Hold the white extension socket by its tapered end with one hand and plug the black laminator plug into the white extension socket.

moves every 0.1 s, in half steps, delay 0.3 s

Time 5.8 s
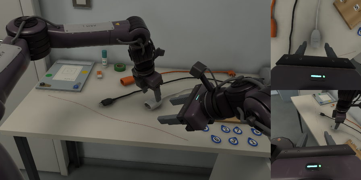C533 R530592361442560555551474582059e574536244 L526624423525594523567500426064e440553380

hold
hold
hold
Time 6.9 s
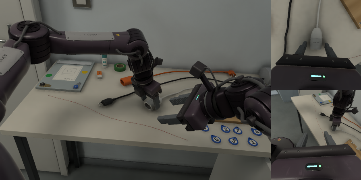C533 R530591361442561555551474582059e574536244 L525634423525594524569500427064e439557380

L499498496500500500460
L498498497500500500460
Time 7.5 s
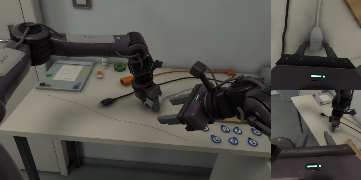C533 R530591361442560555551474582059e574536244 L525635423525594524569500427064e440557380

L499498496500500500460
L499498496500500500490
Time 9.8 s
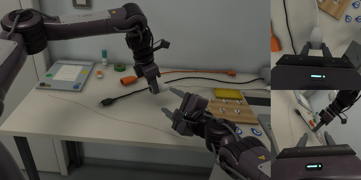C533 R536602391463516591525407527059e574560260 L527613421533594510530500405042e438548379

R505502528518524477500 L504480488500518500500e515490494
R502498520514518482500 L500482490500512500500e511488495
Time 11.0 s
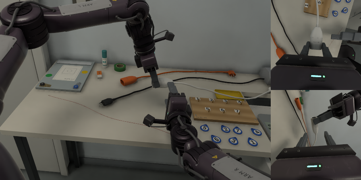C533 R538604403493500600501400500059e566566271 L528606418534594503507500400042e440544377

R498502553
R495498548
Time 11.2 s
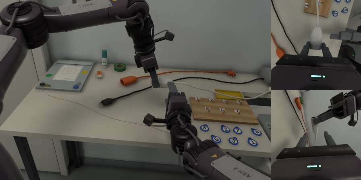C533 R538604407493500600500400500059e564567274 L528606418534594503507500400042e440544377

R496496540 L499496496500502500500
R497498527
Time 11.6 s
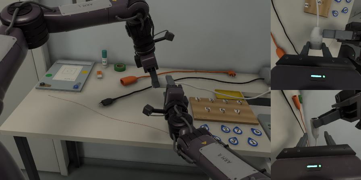C533 R537605419493501600500400501059e557572281 L528606418534594502507500400042e440544377

hold
hold
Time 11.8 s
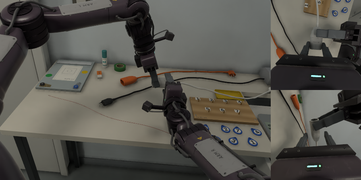C533 R537605421493501600500400501059e554574282 L528605418534594502506500400042e440544377

R500498497500500500460
R500498497500500500460
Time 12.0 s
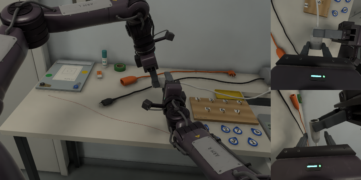C533 R537605421493501600500400501059e554574283 L528606418534594502506500400042e440544377

R499498496500500500460
hold
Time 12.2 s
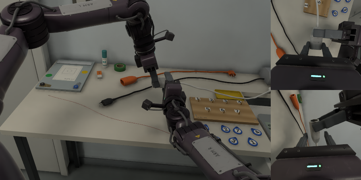C533 R537605421493501600500400501059e554574283 L528605418534594502506500400042e440544377

R499496496500500500460
R499496496500500500467
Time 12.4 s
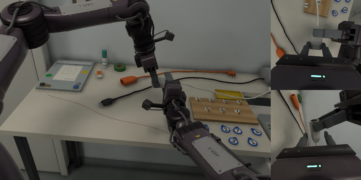C533 R537605421493501600500400501040e554574283 L528606418534594502506500400042e440544377

hold
hold
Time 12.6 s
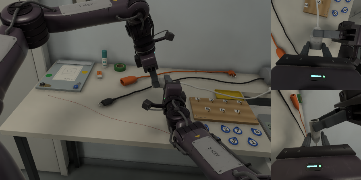C533 R537605421493501600500400501028e554574283 L528606418534594502506500400042e440544377

hold
hold
L499498496500500500522
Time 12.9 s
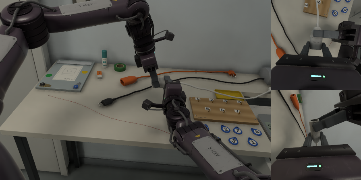C533 R537605421493501600500400501027e554573283 L528605418534594502506500400042e440544377

hold
hold
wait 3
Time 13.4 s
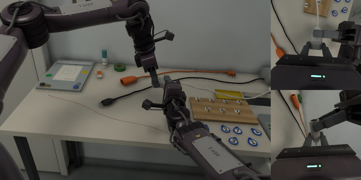C533 R537605421493501600500400501027e554573283 L528605418534594502506500400061e440544377

L486498498
L463498497e473492500
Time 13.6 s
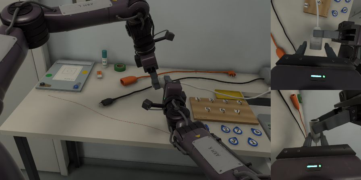C533 R537605421493501600500400501027e554573283 L528605418534594502506500400064e440544377

L437502501500494503500e450494499
L417508505499486506500e444506501
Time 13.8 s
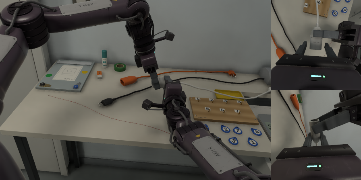C533 R537605421493501600500400501027e554573283 L527606418534594502506500400064e439544377

R500498497499500513500 L408518512497476510500e450514501
R500498497499500540500 L410526518496468512500e460516502
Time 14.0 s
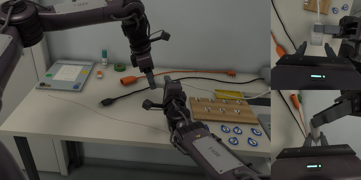C533 R537605421493501600500400501027e554573283 L521606418534594503508500400064e433543377

R502498496498500566500 L415536521496464515497e474514501
R499498496495500582500 L419544524494462516500
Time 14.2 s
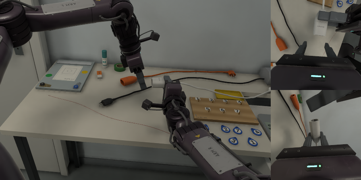C533 R537605422493501600508400502027e554574282 L508609420529596505520499402064e426545377

R499498496495502589500e499540491 L426548523494462516500
R499498496493502591500 L437548518496464515500
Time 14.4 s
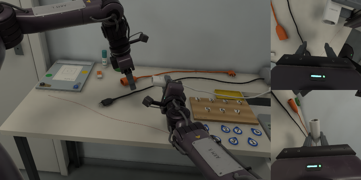C533 R537605422493500600528404502027e555578281 L501612422524597507530499405064e422546377

R498498497494500592500 L450544513496468512500
R499498496494500592500 L466538507498474511500
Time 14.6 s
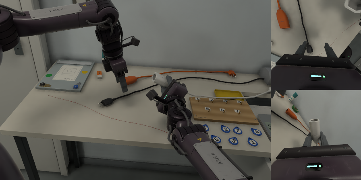C533 R537605421493501600558419504027e556582280 L493617425518598507544499410061e420548377

R502498496495502582500 L480524502499482508500
R502496496497502568500e486528498 L493508500
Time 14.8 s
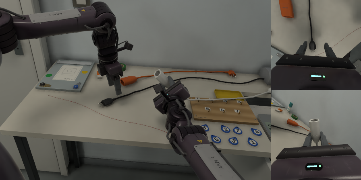C533 R537605422493501600583444506027e556587279 L487623427512599507555500416061e420550378

R499496496498500546500 L499500498
R497496495499500520500
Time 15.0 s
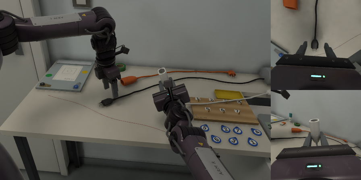C533 R537605422494501600596474507027e555592277 L484626428508599507561501421061e420551378

hold
hold
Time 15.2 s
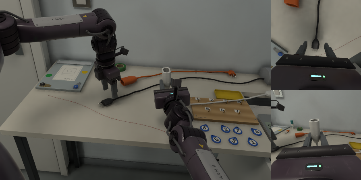C533 R537605421493501600600494507027e554594277 L484626428508599507561501421061e421551378

R500498497
hold
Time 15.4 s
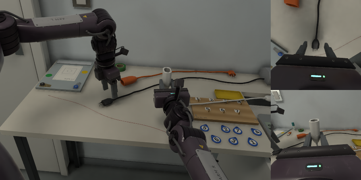C533 R537605421494501600600495506027e554594277 L484626428508599507561501421061e421551378

hold
L497518495495500506500
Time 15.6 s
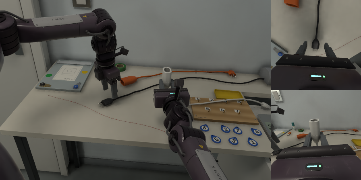C533 R537605422494501600600494506027e554594277 L484626428508599507561501421061e421551378

L495540493490500510500
L495546493490500510500
L497540495493500510500
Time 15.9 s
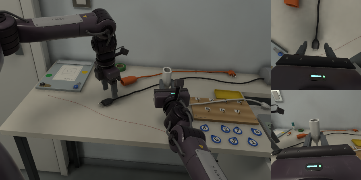C533 R537605422494501600600494506027e554594277 L484627428507599507561501421061e422551378

L497528495
L498516497498500501500
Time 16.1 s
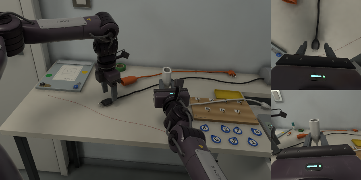C533 R537605421494501600600494506027e554594277 L484632428503600502561500421061e426552379

L498506497
L499502496
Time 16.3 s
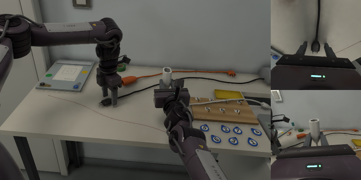C533 R537605422494501600600494506027e554594277 L484636428499600500561500421061e429553380

hold
L499502496500500500460
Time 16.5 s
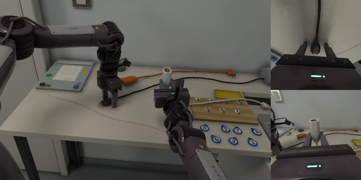C533 R537605421494501600600494506027e554594277 L483638427500600499561500421061e429554380

L499502496500500500460
L499502496500500500460
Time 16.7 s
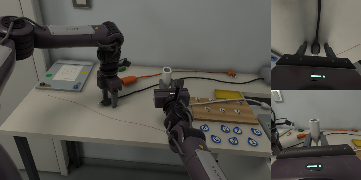C533 R537605421494501600600494506027e554594277 L483638427500600500561500421061e429554380

L498502497500500500460
L498502497498500501460
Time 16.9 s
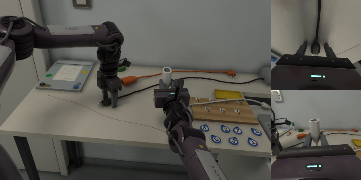C533 R537605421494501600600494506027e554594277 L484638427500600500561500421057e429554380

L498502497498500501490
L498502497500500500490
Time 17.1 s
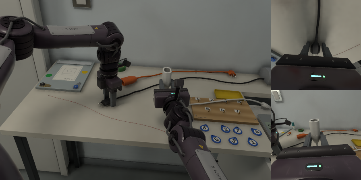C533 R537605421494501600600494506027e554594277 L484638427500600500561500421034e429554380

L498502497500500500490
hold
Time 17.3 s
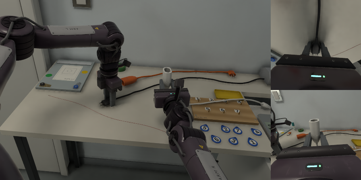C533 R537605421494501600600494506027e554594277 L484638427499600499561500421034e430554380

hold
hold
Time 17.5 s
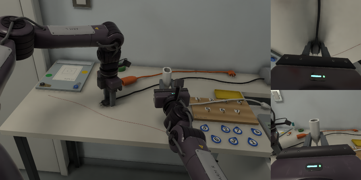C533 R537605421494501600600494506027e554594277 L484638427500600499561500421034e429554380

hold
L500476497500502497500
L506448498503502490500
L519416496510506476500
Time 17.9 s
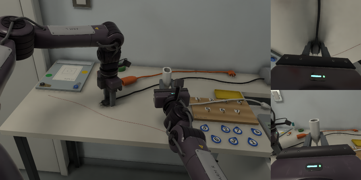C533 R537605421494501600600494506027e554594277 L484638427500600499561500421034e429554380

L533398494515512460500e422484484
L546392492517514451500e421496482
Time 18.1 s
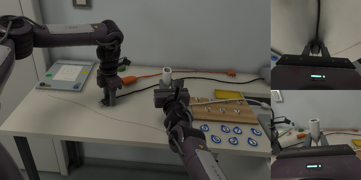C533 R537605422494501600600494506027e554594277 L484633428503600500560499420034e427552379

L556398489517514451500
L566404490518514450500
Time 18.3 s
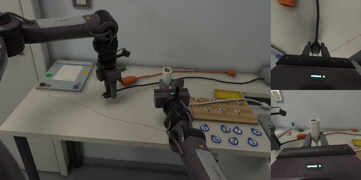C533 R537605422494501600600494506027e554594277 L488622427517598506556495417034e417550377

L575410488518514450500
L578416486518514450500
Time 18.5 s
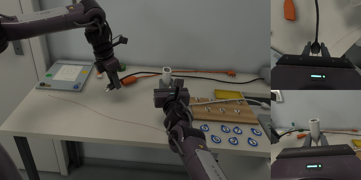C533 R537605421494501600600494506027e554594277 L494611427535593511550491414034e410552375

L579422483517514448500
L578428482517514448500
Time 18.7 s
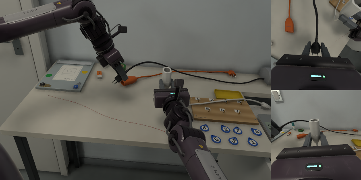C533 R537605422494501600600494506027e554594277 L504599426556581516542488410034e404554374

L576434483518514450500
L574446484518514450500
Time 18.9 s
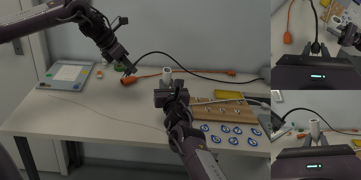C533 R537605422494501600600494506027e554594277 L513591424572568517535487407034e401557373

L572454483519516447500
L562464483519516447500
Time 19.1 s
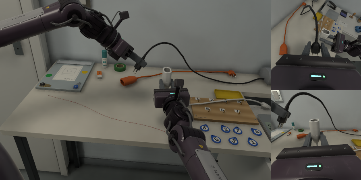C533 R537605422494501600600494506027e554594277 L519585423581556518530488405034e399559372

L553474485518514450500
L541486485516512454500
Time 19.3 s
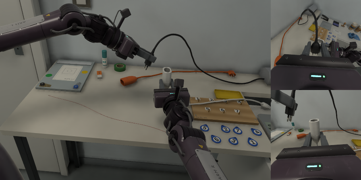C533 R537605421494501600600494506027e554594277 L527580422591539516522490403034e398561372

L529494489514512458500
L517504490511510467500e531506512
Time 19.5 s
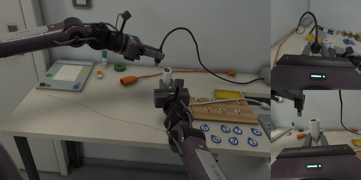C533 R537605422494501600600494506027e554594277 L533577420597520513515493401034e399563372

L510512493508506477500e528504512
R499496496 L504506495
